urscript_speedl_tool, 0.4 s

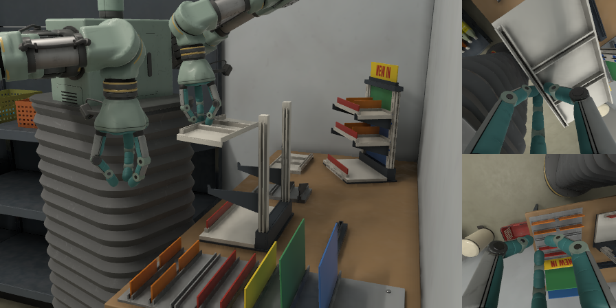R -197 266 841, -1 100 1, 88 1 48, 22, tips 0 -19 147, 17 10 147, -16 10 147. L -71 219 1152, 12 99 -5, 88 -13 -46, 5, tips 0 17 146, 5 -6 146, -6 -6 146. Base. Camera 1260, 0 25 97, 100 0 0

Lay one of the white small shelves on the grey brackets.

speedl(in_tool([0.000, -0.001, 0.000, 0.00, 0.00, 0.00]), a=5) # right
rq_move(215) # right
set_thumb([0.000, 0.000, 0.000]) # right
set_index([0.000, 0.000, 0.000]) # right
set_middle([0.000, 0.000, 0.000]) # right
speedl(in_tool([-0.103, -0.051, 0.102, -0.08, -0.08, 0.37]), a=5) # left
rq_move(217) # left
set_thumb([0.000, 0.000, 0.000]) # left
set_index([0.000, 0.000, 0.000]) # left
set_middle([0.000, 0.000, 0.000]) # left
set_base([0.000, 0.000, 0.000])
